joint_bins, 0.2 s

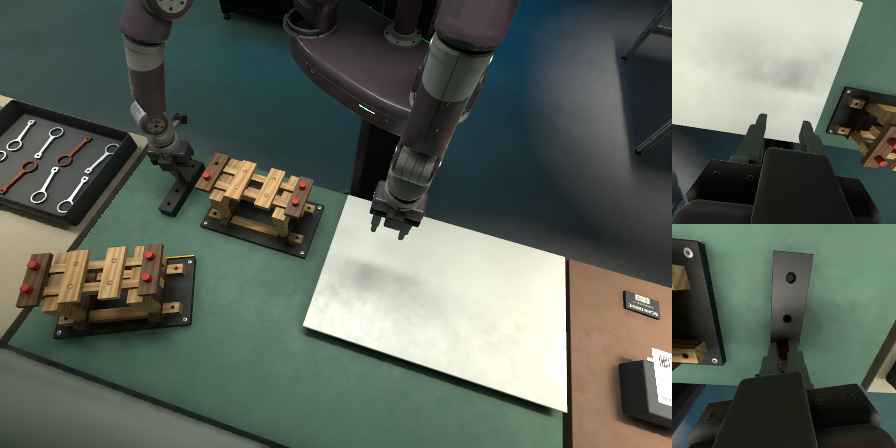R joints 13 63 21 77 0 20 -53, 476 -286 3, 0 0 -100, 64 -77 0, 15. L joints 19 13 29 127 1 10 5, 302 270 179, 0 0 -100, 42 -91 0, 48. Torso joints 881. Base. Camera 650 388 819, -38 -28 -88, -67 74 5

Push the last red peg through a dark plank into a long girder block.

128 126 128 129 128 128 128 27 128 128 128 128 128 128 128 130 128 128 128 128
